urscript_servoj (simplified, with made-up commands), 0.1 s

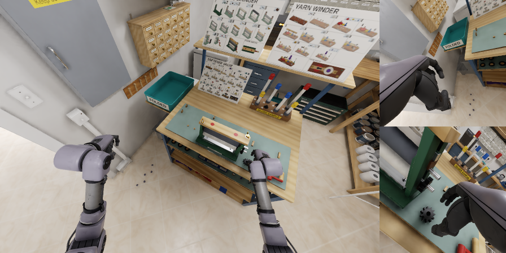R joints 5 14 94 -1 -66 25, 511 -394 84, 0 0 -100, 92 -38 0, 62, tips 15 8 125, 24 85 125, 5 85 125, -11 40 66, -27 38 60. L joints 13 21 126 13 -99 17, 488 357 290, 4 3 -100, -99 -14 -4, 17, tips 16 -24 108, 23 -69 110, 5 -44 74, -11 -40 66, -27 -38 60. Torso joints 649. Base. Head 0 55. Camera 232 0 852, 57 0 -82, 0 -100 0
right: servoj([0.0946, 0.2441, 1.6434, -0.0176, -1.1475, 0.4445])
right: rq_move(91)
right: set_thumb([0.015, 0.008, 0.125])
right: set_index([0.024, 0.085, 0.125])
right: set_middle([0.005, 0.085, 0.125])
right: set_ring([-0.011, 0.040, 0.066])
right: set_little([-0.027, 0.038, 0.060])
left: servoj([0.2255, 0.3664, 2.1988, 0.2219, -1.7311, 0.2889])
left: rq_move(209)
left: set_thumb([0.016, -0.024, 0.108])
left: set_index([0.023, -0.069, 0.110])
left: set_middle([0.005, -0.044, 0.074])
left: set_ring([-0.011, -0.040, 0.066])
left: set_little([-0.027, -0.038, 0.060])
set_torso([0.649])
set_base([0.000, 0.000, 0.0000])
set_head([0.0019, 0.9609])

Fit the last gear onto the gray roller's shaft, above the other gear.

right: servoj([0.1135, 0.2060, 1.5645, -0.0533, -1.0872, 0.4410])
right: set_ring([-0.012, 0.040, 0.066])
left: rq_move(208)
left: set_index([0.023, -0.070, 0.110])
left: set_ring([-0.012, -0.040, 0.065])
